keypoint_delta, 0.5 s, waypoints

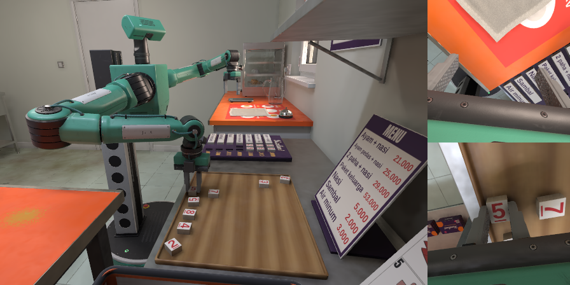R -76 397 709, -1 100 0, 99 1 -16, 27. L 109 170 1490, 0 100 0, 58 0 -81, 110. Base. Camera 424, -1 32 95, 100 2 0

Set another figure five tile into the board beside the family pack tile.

R500476501528500496475500505 L500500500499500500501500502 B500500500
